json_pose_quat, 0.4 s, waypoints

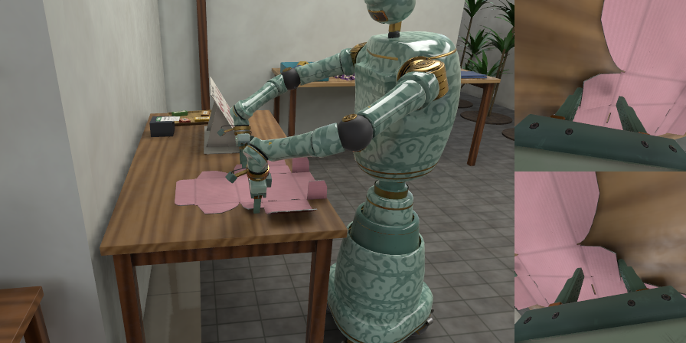R 559 -143 30, -1 35 -94, 1 -94 -35, 62. L 552 170 27, 0 -33 -94, 0 -94 33, 61. Base. Camera 702 1339 641, -12 -91 -40, -99 13 1
{"right": {"position": [0.559, -0.143, 0.030], "rotation": [0.176, -0.984, -0.006, 0.002], "gripper": 0.062}, "left": {"position": [0.552, 0.170, 0.027], "rotation": [0.167, 0.986, 0.001, -0.001], "gripper": 0.061}, "base": [0.000, 0.000, 0.000]}

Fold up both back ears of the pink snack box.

{"right": {"position": [0.559, -0.102, 0.069], "rotation": [0.176, -0.984, -0.006, 0.001], "gripper": 0.030}, "left": {"position": [0.553, 0.129, 0.067], "rotation": [0.168, 0.986, 0.001, 0.000], "gripper": 0.031}}
